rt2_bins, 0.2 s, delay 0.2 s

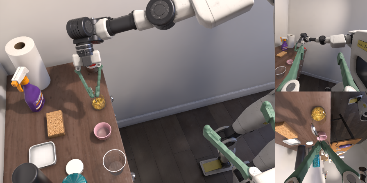R 712 -244 136, 2 64 -77, -100 4 0, 1. L 427 143 442, 5 -100 -7, -99 -6 15, 124. Camera 706 338 905, -16 -57 -80, -96 28 0

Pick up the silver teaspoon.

0 127 129 125 129 128 129 255 128 128 128 128 128 128 0
